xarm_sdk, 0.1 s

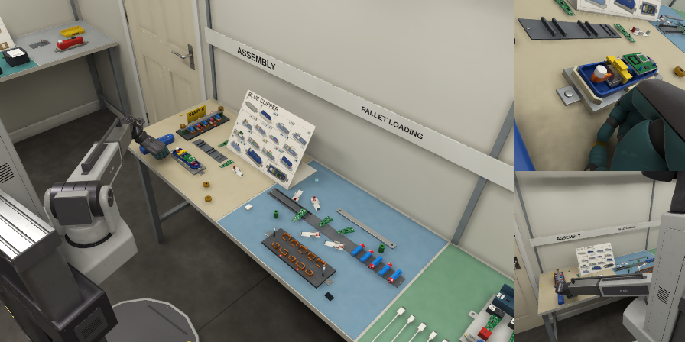R 631 331 821, 16 6 -99, 32 -95 0, 0, tips 17 37 104, 19 57 103, 6 35 83, -8 30 74, -18 32 66. Base. Camera -373 -975 2065, 61 45 -65, 59 -81 -1
arm.set_servo_cartesian([631.1, 331.0, 820.7, -180.0, -9.9, 18.5])
arm.set_gripper_position(0)
arm.move_thumb(17.3, 36.8, 104.0)
arm.move_index(19.1, 57.1, 103.5)
arm.move_middle(6.3, 34.8, 82.5)
arm.move_ring(-8.3, 30.0, 74.2)
arm.move_little(-17.7, 31.8, 66.3)
base.move(0.0, 0.0, 0.0)

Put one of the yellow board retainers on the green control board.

arm.set_servo_cartesian([631.4, 330.0, 833.0, -180.0, -9.9, 18.8])
arm.set_gripper_position(1)
arm.move_thumb(17.2, 37.9, 103.2)
arm.move_index(19.2, 55.4, 102.7)
arm.move_middle(6.3, 34.0, 81.1)
arm.move_ring(-8.4, 30.1, 72.8)
arm.move_little(-17.1, 31.9, 66.4)
base.move(-0.1, 0.1, 0.0)
